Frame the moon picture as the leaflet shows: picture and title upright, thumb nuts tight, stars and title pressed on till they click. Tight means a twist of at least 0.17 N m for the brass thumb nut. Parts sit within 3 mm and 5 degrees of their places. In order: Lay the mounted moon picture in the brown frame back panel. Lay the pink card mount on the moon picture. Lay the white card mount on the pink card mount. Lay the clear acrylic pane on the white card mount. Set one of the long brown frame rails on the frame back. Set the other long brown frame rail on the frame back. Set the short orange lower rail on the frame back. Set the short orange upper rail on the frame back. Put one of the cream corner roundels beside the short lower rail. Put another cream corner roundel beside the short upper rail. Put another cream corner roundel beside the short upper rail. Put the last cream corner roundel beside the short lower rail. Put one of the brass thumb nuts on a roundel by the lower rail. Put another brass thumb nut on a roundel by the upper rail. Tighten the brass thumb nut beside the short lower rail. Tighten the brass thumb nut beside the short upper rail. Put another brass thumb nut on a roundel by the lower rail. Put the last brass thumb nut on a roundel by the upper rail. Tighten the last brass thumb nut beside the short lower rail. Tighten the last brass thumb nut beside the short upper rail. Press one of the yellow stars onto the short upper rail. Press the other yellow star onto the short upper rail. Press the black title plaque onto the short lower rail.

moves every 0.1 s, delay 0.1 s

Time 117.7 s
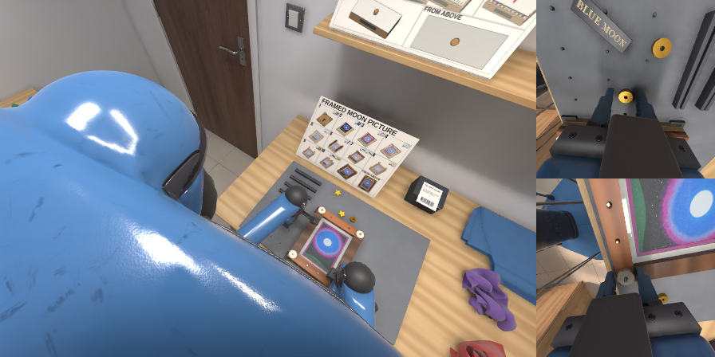C559 R558704264500600500561500580038e547650185 L524711324500600500570500572043e462652273

hold
hold
L500500500
hold
hold
hold
R500500500500500500505 L500500500500500500475
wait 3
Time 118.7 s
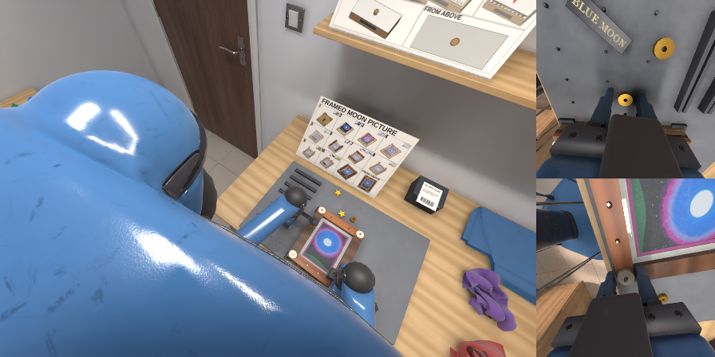C559 R558704264500600500561500580038e547650185 L524712324500600500570500572042e462652273

hold
hold
hold
hold
R500495500 L500494499
R501488500500499500500 L500485498500499500500
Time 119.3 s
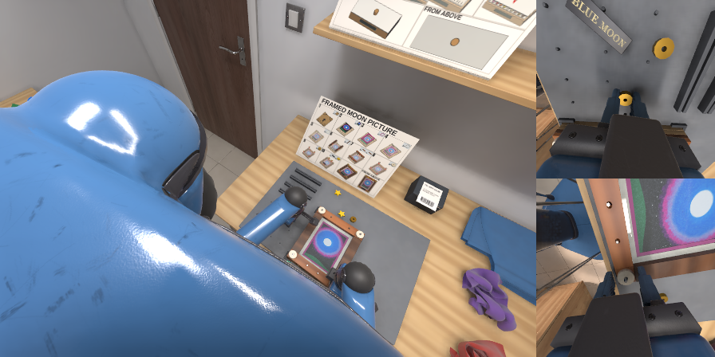C559 R558704264500600500561500580043e547650185 L524712324500600500570500572023e462652273

R511483500500494500500 L500478489500495500500
R527483499500487500500 L500473473500489500500
R540487499500480500500 L501474459500483500500
R548495499500476500500 L501480450500479500500
R549504499500476499500 L501486448499478500500
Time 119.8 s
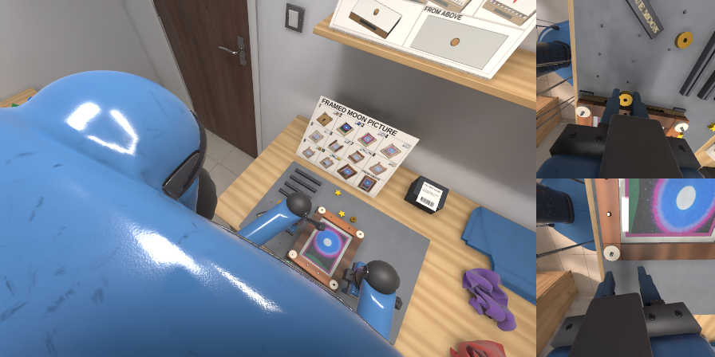C559 R571696264500600500541500591043e544651189 L524700310500600501554499584023e456651271

R544513499500478499500 L500488449499478500500
R534517500500483499500 L500494459499482500500
R522516500500489499500 L500504475499489500500
R511511500500494499500 L501508488499495500500
R504505500 L500505496499498500500
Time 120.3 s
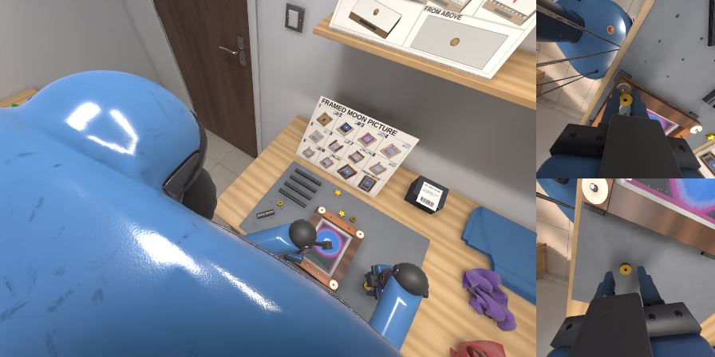C559 R589703264500600500510500599043e544652198 L524697290500600501526499596023e446650275

hold
hold
hold
hold
L500501500
L500502500
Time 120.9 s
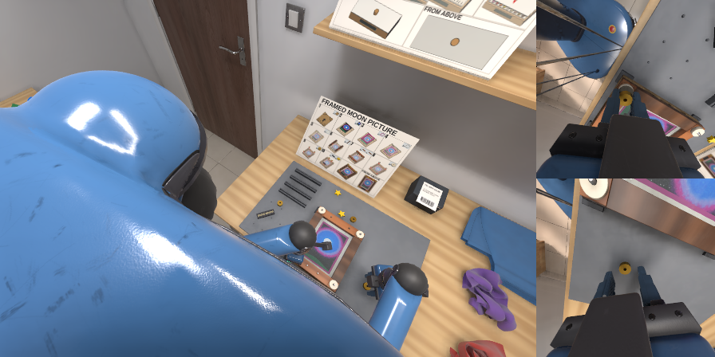C559 R590704264500600501509499600043e544652198 L524698289500600500525500597023e446650275

R500500499 L500503500
L500504500
R500500500 L500505500
L500505500
L500504500
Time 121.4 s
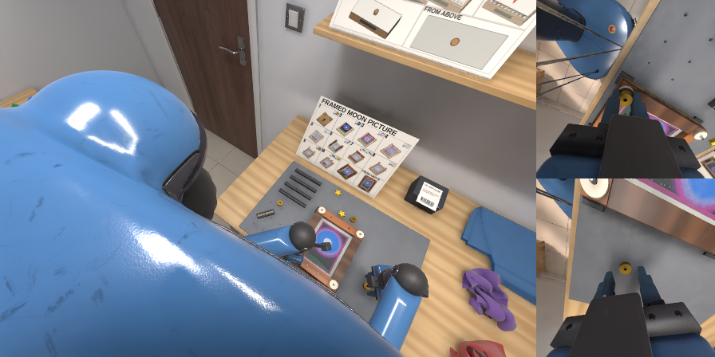C559 R590704264500600501509499600043e544652198 L525700289500600500525500597023e446650275

hold
hold
R500505500500498500500
R501510500
R501514500499498500500
R500516500
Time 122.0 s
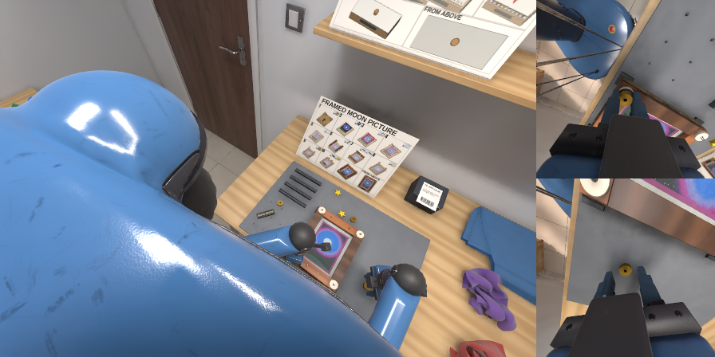C559 R590706264500600501508499600043e544652198 L525701289500600500525500597023e446649275

R500514500
R500510500
R500505500
hold
R501500500
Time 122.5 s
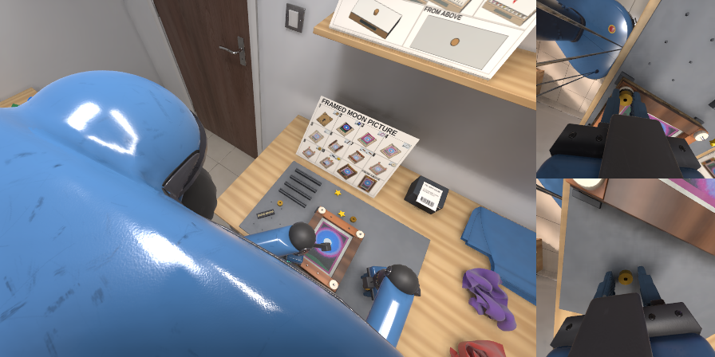C559 R590712264500600500507500600043e544652199 L525701289500600500525500597023e446649275

hold
R500500500
hold
R500500500500500500475
hold
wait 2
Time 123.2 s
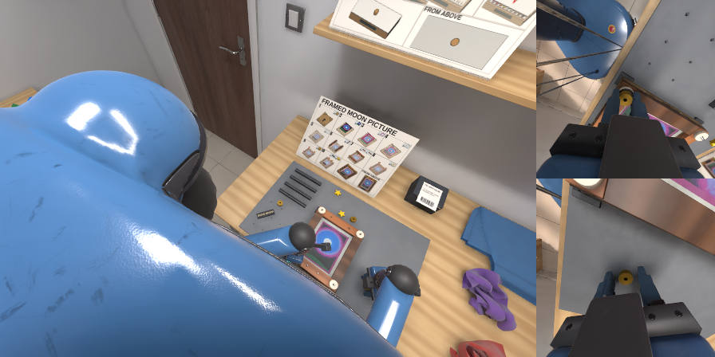C559 R590712264500600500507500600039e544652199 L525701289500600500526500597023e446649275

hold
hold
R500495501
R500487501500499500500
R500479510500494500500
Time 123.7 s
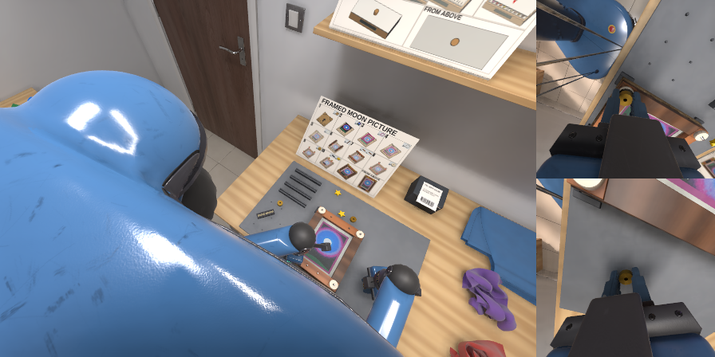C559 R590711264500600500506500600024e544652199 L525701289500600500526500597023e446649275

R501475526500486500500
R501477540500479501500
R501483548500475501500
R501487552500473500500
R501489552501473500500
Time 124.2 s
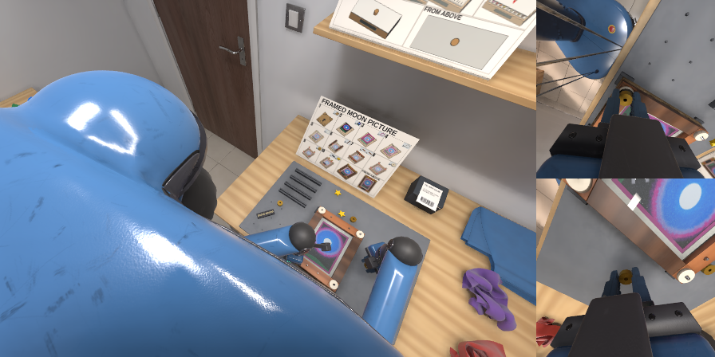C559 R591700282500600500472500596024e552653210 L525701289500600500526500597023e446649275

R501490550501474500500
R501490548501475500500
R501495538500480500500
R501505522500488500500
R500508509501495500500
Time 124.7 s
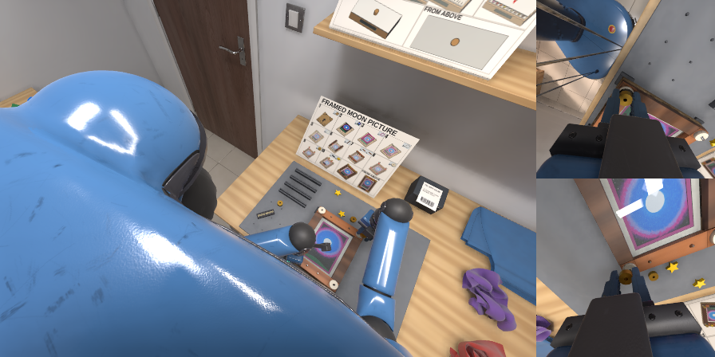C559 R591696306500600499434501575024e560648232 L525701289500600500526500597023e446649275

R500504502
hold
R500500500500500500500
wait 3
R500501500
R500502499
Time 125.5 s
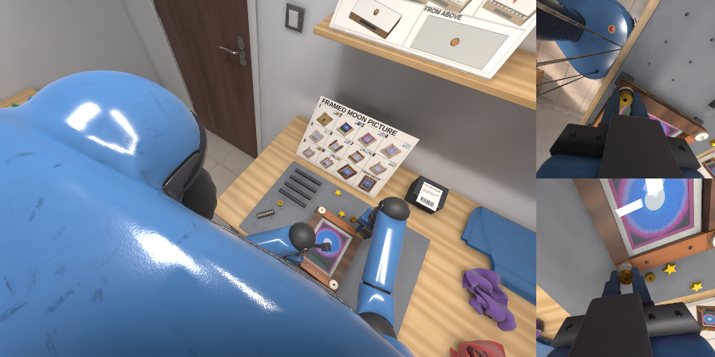C559 R591698308500600500432500573024e561648234 L525701289500600500526500597023e446649275

R500503499500500501500
R500503500
R500503500
R500504500
R500504500
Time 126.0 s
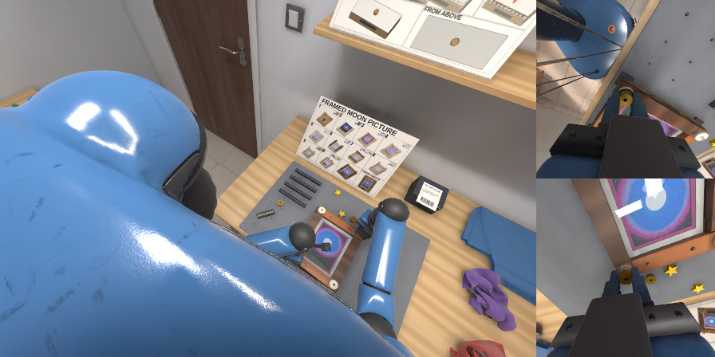C559 R591700307499600500432499573024e561648234 L525701289500600500526500597023e446649275

R500503500
R500502500
hold
hold
R500502500500513500500 L500501500500513500500
R500502500500528500500 L500501500500528500500
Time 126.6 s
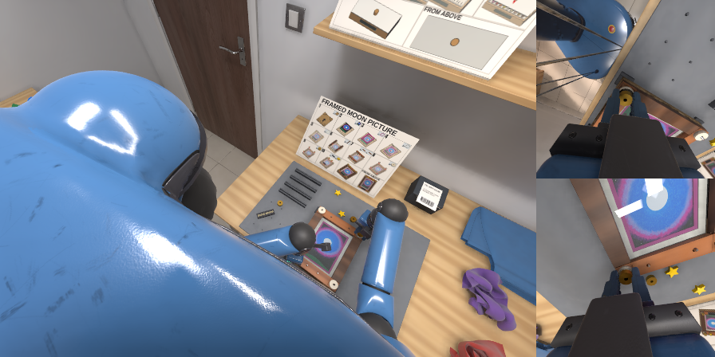C559 R591701308499600500432500573024e561648234 L525701289500600500526500597023e446649276

R500501500500541500500 L500501500500541500500
R500501500500551500500 L500501500500551500500
R500501500499555500500 L500501500500555500500
R500501500499556500500 L500501499500556500500
R500501500500556500500 L500501499500557500500
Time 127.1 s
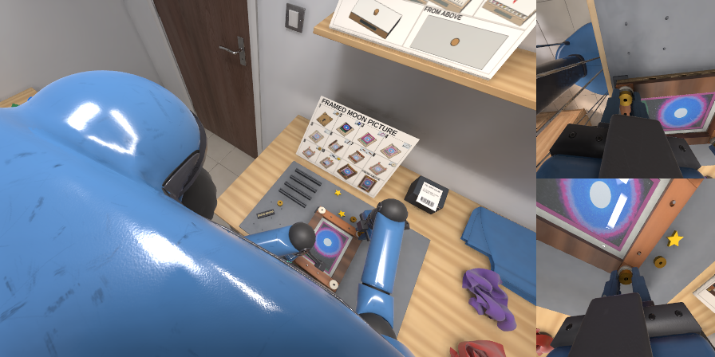C559 R591701308500600500504500600024e561648234 L525701289500600500587500550023e446649275

R499501500500556500500 L500501499500557500500
R499501500500556500500 L500501499500557500500
R499501500500556500500 L500501499500557500500
R499501500500556500500 L500501499500556500500
R499501500500556500500 L500501499500556500500
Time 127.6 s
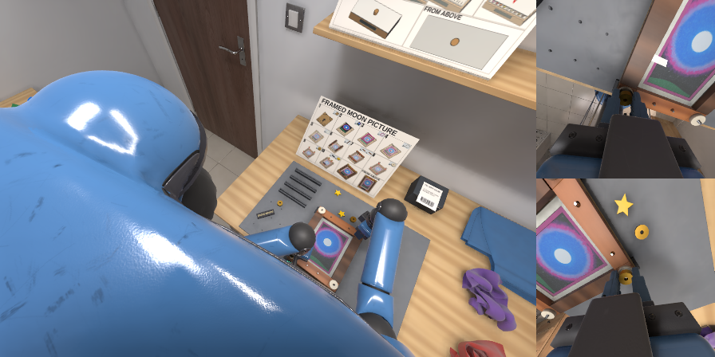C559 R591701308500600500590500544024e561648234 L525701289500600500585500448023e446649275

R499501500500556501500 L500501500500557500500
R499501500500556501500 L499501500500557500500
R499501500500556500500 L499501500500557500500
R499501500500556500500 L499501500500557500500
R499501500500556501500 L499500500500556500500
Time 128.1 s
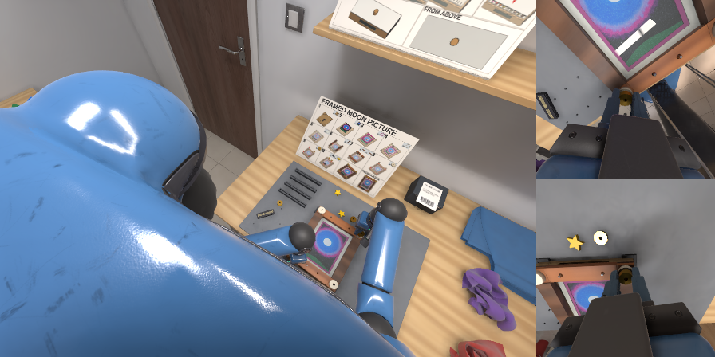C559 R591701308501600500582500443024e561648234 L524701289500600500496500400023e446649275

R499501500500556501500 L499500500500556500500
R499501500500556500500 L500500500501556500500
R499501500500556500500 L500500500501556500500
R499500501500556500500 L500500500500556500500
R499500501500556500500 L500500500500556500500
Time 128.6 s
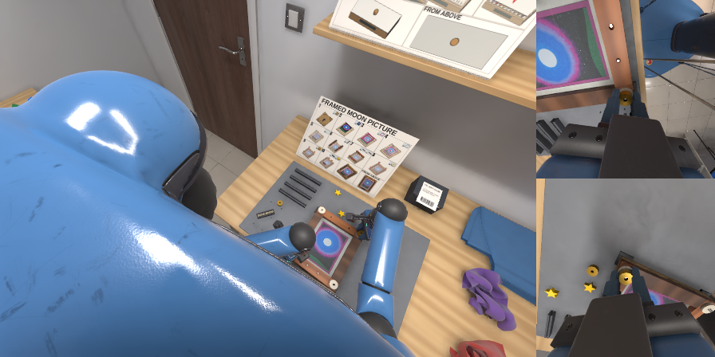C559 R591701308500600500490500401024e561648234 L525701289500600500411500455023e446649276

R499500501501556500500 L500500500500556500500
R499500501501556500500 L500500500500556500500
R499500501501556500500 L500500500500556500500
R499500501501554500500 L500500500500555500500
R499500501500546500500 L500500500500547500500
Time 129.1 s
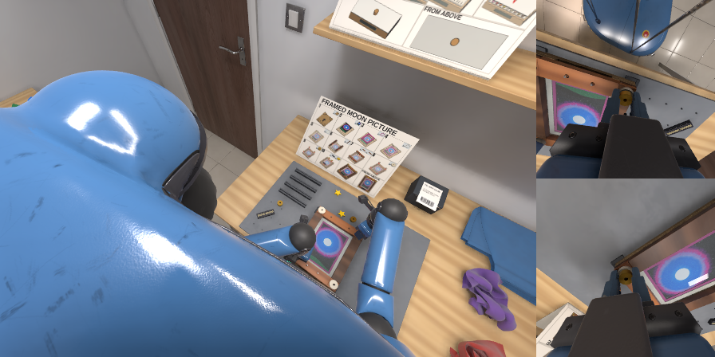C559 R591701307500600500408500461024e561648234 L525701289500600500417500556023e446649275

R500500501500536500500 L500500500500536500500
R500500501501520500500 L500500500500520500500
R500500501501507500500
L500500500500501500500
hold
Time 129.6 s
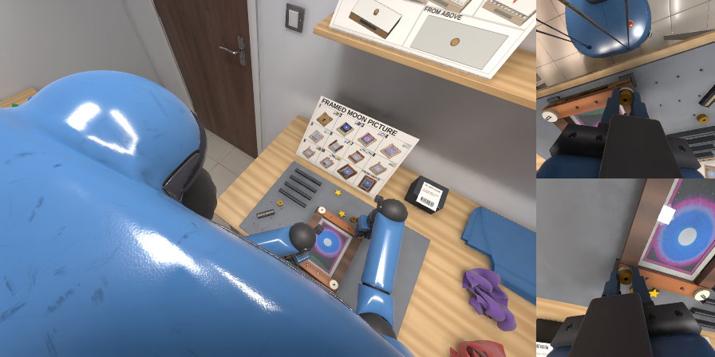C559 R591701307500600500401500515024e561648234 L525701289500600500459500591023e446649275

R500500501500499500514 L500500500500500500514
R500500501500499500509 L500500500500500500511
hold
hold
R500500500500500500500
hold
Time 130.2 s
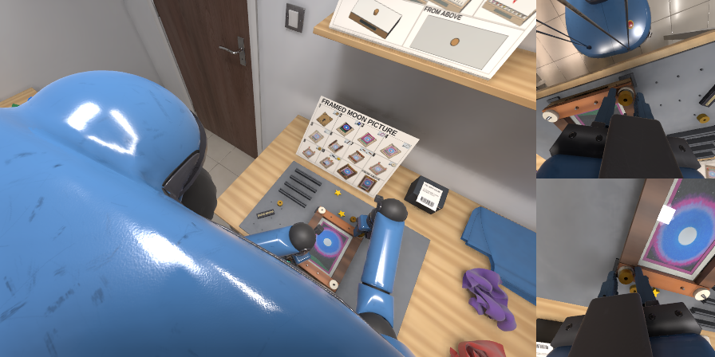C559 R591701308500600500401500514033e561648234 L525701289500600500459500591034e446649275

R500500500500498500500 L500500500500498500500
R500500500500487500500 L500500500500487500500
R500500500500475500500 L500500500500474500500
R500500500500461500500 L500500500500461500500
R500500500500451500500 L500500500500452500500
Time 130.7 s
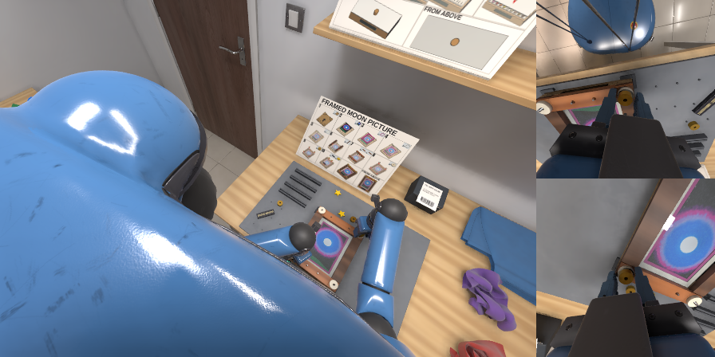C559 R591701308500600500400500495033e561648234 L525701289500600500442500581034e446649275

R500500500500447500500 L500499500500448500500
R500499500500447500500 L500499500500446500500
R499499500500447500500 L500500500500446500500
R499500500500446500500 L500500500500446500500
R500500500500446500500 L500500500500446500500
